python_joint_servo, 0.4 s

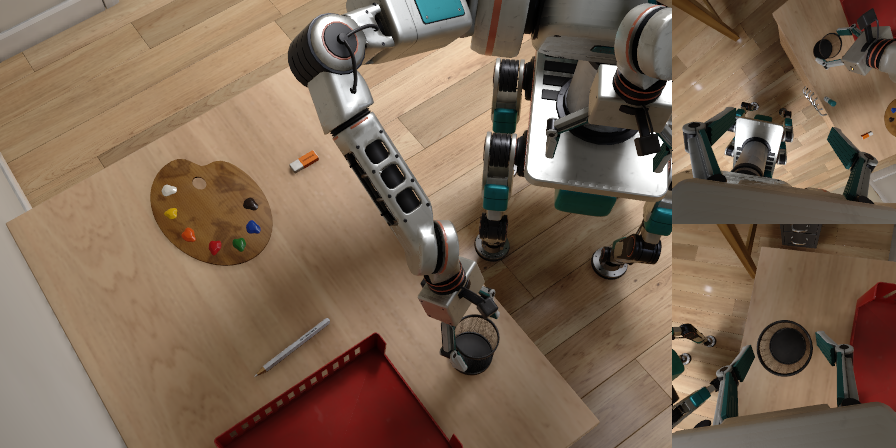R joints -31 136 44 104 -75 44 141, 677 -226 88, 16 38 -91, 92 -39 0, 104. L joints 152 -5 -76 79 -111 134 -138, 486 -92 409, 0 0 -100, 0 -100 0, 144. Torso joints 94. Camera 1193 -319 1442, -45 -12 -88, -19 98 -4
right.servo_j([-0.549, 2.377, 0.763, 1.809, -1.301, 0.776, 2.466])
right.gripper.move(0.104)
left.servo_j([2.645, -0.084, -1.321, 1.371, -1.945, 2.335, -2.414])
left.gripper.move(0.144)
torso.move(0.094)

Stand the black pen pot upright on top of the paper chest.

right.gripper.move(0.070)
